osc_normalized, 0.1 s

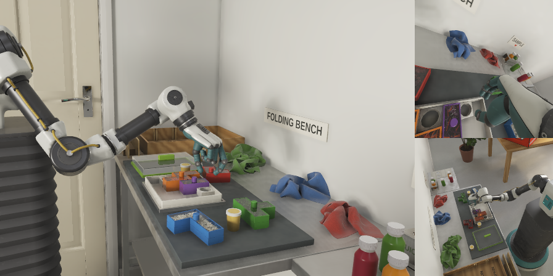R 523 -452 108, 3 0 -100, 68 -73 2, 32, tips 15 23 124, 24 71 126, 7 70 125, -10 40 64, -22 39 58. Base. Camera -13 -1327 421, 51 84 -21, 86 -51 3

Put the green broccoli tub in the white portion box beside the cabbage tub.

[0.040, -0.168, 0.003, 0.003, 0.005, -0.065, 0.34, 0.000, 0.000, 0.000, 0.000, 0.000, 0.000, 0.000, 0.000, 0.000, 0.000, -0.001, 0.007, 0.000, -0.002, 0.007, 0.000, 0.000, 0.000]
